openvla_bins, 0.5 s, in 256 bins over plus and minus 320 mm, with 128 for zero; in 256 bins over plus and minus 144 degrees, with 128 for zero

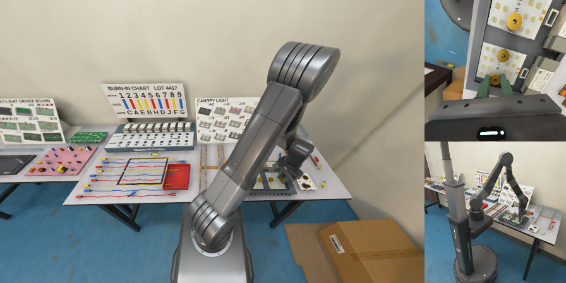R 358 192 727, 0 71 71, -36 -66 66, 22. Base. Head 0 45. Camera 709, 0 -71 -71

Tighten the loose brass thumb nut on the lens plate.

128 128 128 128 166 166 31 128 128 128 128 128
